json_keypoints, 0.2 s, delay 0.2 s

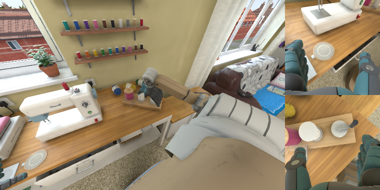R 443 -510 175, 22 -30 -93, -92 -37 -10, 156, tips 0 -96 181, 43 93 184, 14 93 184, -14 93 184, -43 93 184. L 604 337 109, 39 -73 -56, -82 -56 16, 156, tips 0 97 180, 43 -93 183, 14 -93 183, -14 -93 183, -43 -93 183. Camera 78 -60 700, 53 -53 -66, -71 -71 0
{"right": {"points": [416.6, -473.9, 286.3, 524.7, -477.2, 183.9, 362.0, -543.1, 166.2], "thumb": [0.0, -95.9, 180.6], "index": [42.7, 92.9, 183.6], "middle": [14.2, 92.9, 183.6], "ring": [-14.2, 92.9, 183.6], "little": [-42.7, 92.9, 183.6]}, "left": {"points": [557.4, 424.6, 177.0, 531.9, 287.9, 123.5, 675.7, 386.1, 95.0], "thumb": [0.0, 96.6, 180.2], "index": [42.7, -93.4, 183.4], "middle": [14.2, -93.4, 183.4], "ring": [-14.2, -93.4, 183.4], "little": [-42.7, -93.4, 183.4]}}

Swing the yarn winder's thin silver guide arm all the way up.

{"right": {"points": [420.8, -459.1, 264.5, 523.5, -448.4, 157.2, 382.5, -554.4, 156.8], "thumb": [0.0, -95.8, 180.6], "index": [42.7, 92.8, 183.7], "middle": [14.2, 92.8, 183.7], "ring": [-14.2, 92.8, 183.7], "little": [-42.7, 92.8, 183.7]}, "left": {"points": [557.2, 424.7, 176.8, 531.7, 288.0, 123.5, 675.6, 386.1, 95.1]}}
